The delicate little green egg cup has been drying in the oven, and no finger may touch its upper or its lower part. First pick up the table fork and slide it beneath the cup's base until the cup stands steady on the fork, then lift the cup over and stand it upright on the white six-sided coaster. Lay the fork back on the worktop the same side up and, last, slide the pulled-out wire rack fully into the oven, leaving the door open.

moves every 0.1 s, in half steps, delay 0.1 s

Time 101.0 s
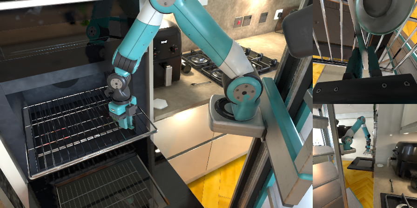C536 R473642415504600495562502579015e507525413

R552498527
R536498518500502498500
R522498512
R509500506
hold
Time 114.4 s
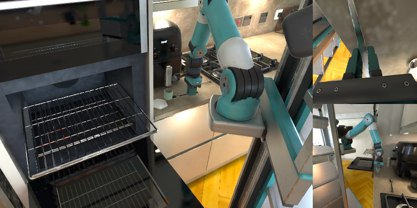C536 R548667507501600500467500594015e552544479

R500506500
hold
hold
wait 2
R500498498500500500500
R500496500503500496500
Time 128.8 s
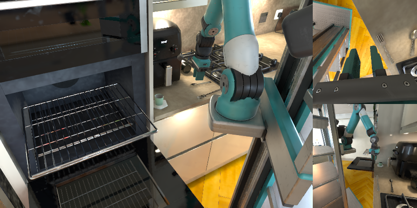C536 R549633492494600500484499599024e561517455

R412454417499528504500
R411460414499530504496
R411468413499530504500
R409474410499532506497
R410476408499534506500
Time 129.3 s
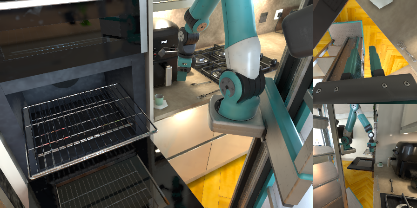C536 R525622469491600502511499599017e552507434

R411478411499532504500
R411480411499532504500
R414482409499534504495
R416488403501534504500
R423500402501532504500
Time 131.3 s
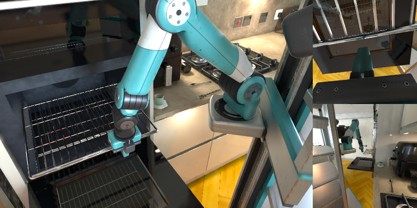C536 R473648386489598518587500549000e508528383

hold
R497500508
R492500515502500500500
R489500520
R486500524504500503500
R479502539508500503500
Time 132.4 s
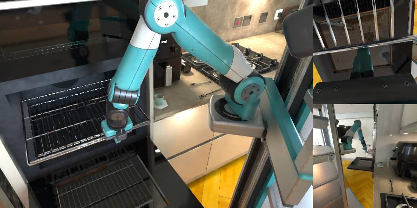C536 R462648404484594529587500549000e503530390

R462504569513500506500
R462504571513500506500
R462504569511500506500
R462504569511500508500
R460504571513500508500
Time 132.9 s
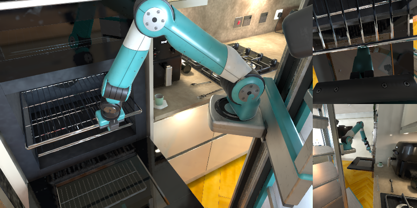C536 R451649424477589540587500549000e497536399

R462504571513500506500
R462504569513502506500
R465504563511502506500
R474504548507500505500
R483504532506500503500
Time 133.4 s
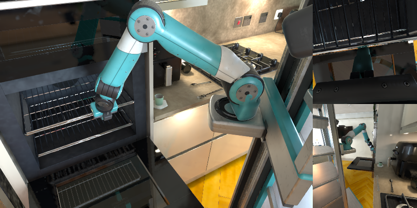C536 R442649440473583549587500549000e493541405

R493502515
hold
R500502502
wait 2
R500502502
R497502506
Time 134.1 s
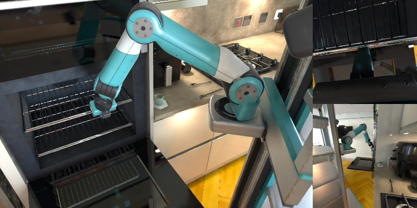C536 R441649443472582550587500549000e492543407

R495502507
R494502509
R494502509
R494502511
R494502511
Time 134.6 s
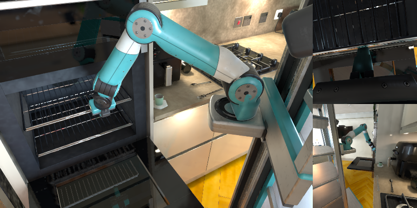C536 R440649445472582550587500549000e492544409

R494502511
R494502509
R494502509
R494502511
R500500500
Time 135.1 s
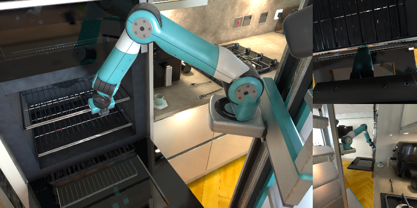C536 R439649447472582550587500549000e492544410

R500502500
hold
hold
hold
hold
R503502492500500500510
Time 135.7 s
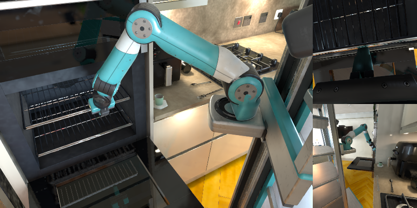C536 R439649447472582550587500549000e492544410

R511502480500500500513
R523496457
R532492438498500500524
R541480422494500497500
R549468413491500494532
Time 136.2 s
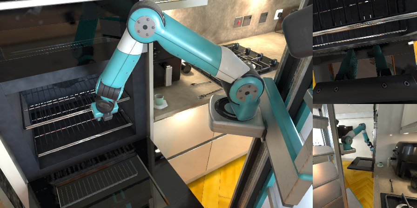C536 R444648436472582549587500549037e493541404

R551452411489500494500
R546446418485500492529
R540448431485500492500
R532454440487500492507
R523470461493500495500
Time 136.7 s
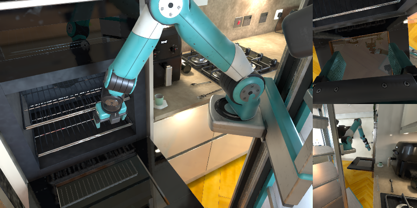C536 R457634413478589539587500549094e508524393

R514482476494500497500
R506492489
hold
hold
hold
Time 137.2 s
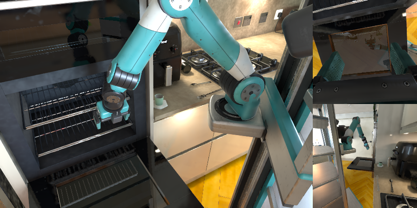C536 R459632410479591537587500549094e511522392

hold
hold
hold
hold
hold
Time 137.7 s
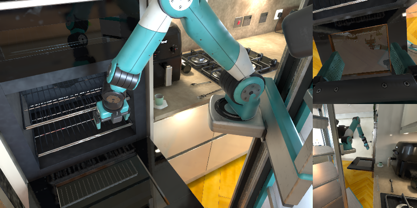C536 R459632410479591537587500549094e511522392

hold
hold
hold
hold
hold
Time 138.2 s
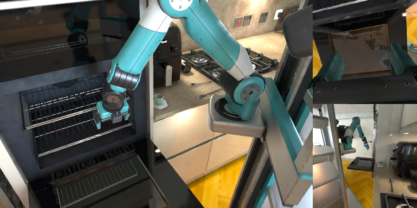C536 R459632410479591537587500549094e511522392

done
